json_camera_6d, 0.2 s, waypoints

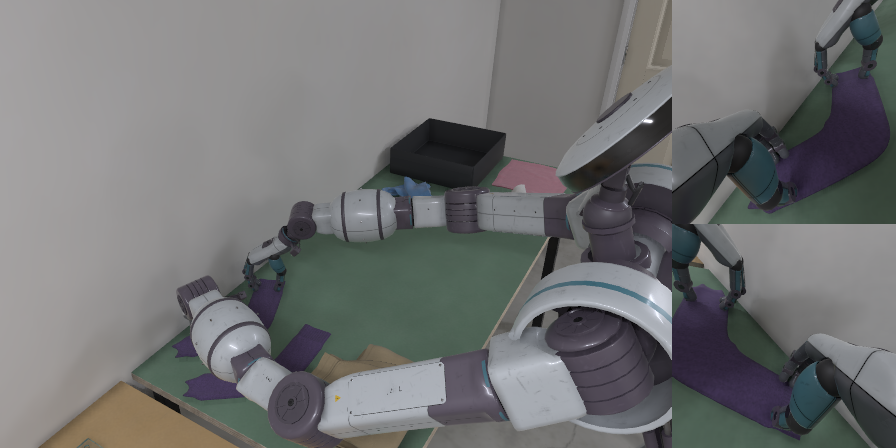R -205 180 1749, 1 85 52, -99 -8 15, 43, tips 22 26 153, 30 90 155, 6 89 154. L -343 294 1567, 2 84 54, 48 46 -75, 42, tips 21 -27 153, 30 -89 155, 6 -89 155. Base. Camera 1905, -2 -85 -52
{"right": {"position": [-0.205, 0.180, 1.749], "rotation": [-0.171, 0.515, -0.840, -0.985, -0.080, 0.151], "gripper": 0.043, "thumb": [0.022, 0.026, 0.153], "index": [0.030, 0.090, 0.155], "middle": [0.006, 0.089, 0.154]}, "left": {"position": [-0.343, 0.294, 1.567], "rotation": [0.878, -0.273, 0.393, 0.478, 0.464, -0.746], "gripper": 0.042, "thumb": [0.021, -0.027, 0.153], "index": [0.030, -0.089, 0.155], "middle": [0.006, -0.089, 0.155]}, "base": [0.000, 0.000, 0.000]}

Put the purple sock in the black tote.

{"right": {"position": [-0.205, 0.183, 1.751], "rotation": [-0.170, 0.515, -0.840, -0.985, -0.080, 0.150], "gripper": 0.042, "thumb": [0.022, 0.027, 0.153], "index": [0.030, 0.090, 0.155], "middle": [0.006, 0.089, 0.154]}, "left": {"position": [-0.342, 0.298, 1.569], "rotation": [0.878, -0.272, 0.393, 0.478, 0.465, -0.745], "gripper": 0.042, "thumb": [0.022, -0.027, 0.153], "index": [0.030, -0.089, 0.154], "middle": [0.006, -0.089, 0.155]}, "base": [0.000, 0.000, 0.000]}
